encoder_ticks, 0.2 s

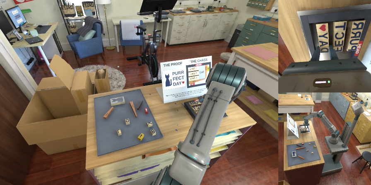R joints 51 51 -2 83 -1 44 -141, 430 -484 29, 0 -6 -100, 100 0 0, 30. Torso joints 561. Base. Camera 4 126 720, 72 -21 -67, -29 -96 0
2623,2623,2027,2988,2034,2553,448,30,561,0,0,2048

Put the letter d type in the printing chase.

2623,2624,2027,2987,2034,2552,449,29,561,0,0,2048
